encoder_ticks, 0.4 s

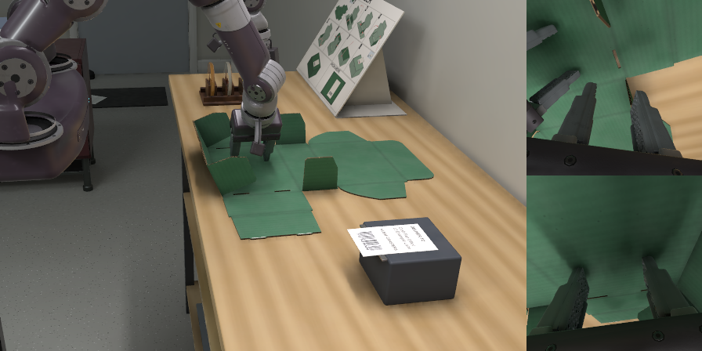R joints -13 41 25 85 54 37 -125, 474 16 20, -1 50 -87, -100 -3 0, 59. L joints -10 36 4 98 5 35 -22, 511 94 108, 12 -8 -99, 47 88 -1, 39. Torso joints 714. Base. Camera 245 -1215 571, 19 88 -43, 98 -19 3
1903,2513,2329,3010,2665,2467,625,59,1930,2460,2090,3158,2110,2447,1800,39,714,0,0,2048

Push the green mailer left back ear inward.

1902,2523,2328,3003,2662,2465,628,59,1936,2647,2023,2896,2034,2624,2180,36,714,0,0,2048
